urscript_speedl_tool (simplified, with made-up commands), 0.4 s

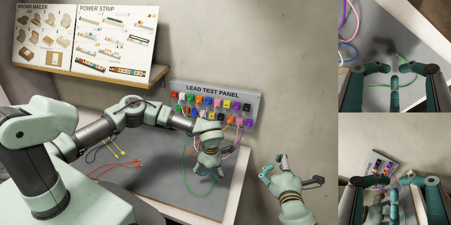R 331 595 546, 16 12 98, -2 99 -12, 22, tips 0 -19 133, 16 9 133, -17 9 132. L 124 739 637, 4 99 11, 69 5 -72, 20, tips 0 18 133, 16 -9 132, -16 -9 133. Base. Camera 799, -3 56 83, 100 6 0

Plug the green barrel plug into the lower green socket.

right: speedl(in_tool([0.000, 0.000, 0.000, 0.00, 0.00, 0.00]), a=5)
right: rq_move(215)
right: set_thumb([0.000, 0.000, 0.000])
right: set_index([0.000, 0.000, 0.000])
right: set_middle([0.000, 0.000, 0.000])
left: speedl(in_tool([0.027, 0.033, 0.082, -0.02, 0.03, 0.25]), a=5)
left: rq_move(218)
left: set_thumb([0.000, 0.000, 0.000])
left: set_index([0.000, 0.000, 0.000])
left: set_middle([0.000, 0.000, 0.000])
set_base([0.000, 0.000, 0.000])
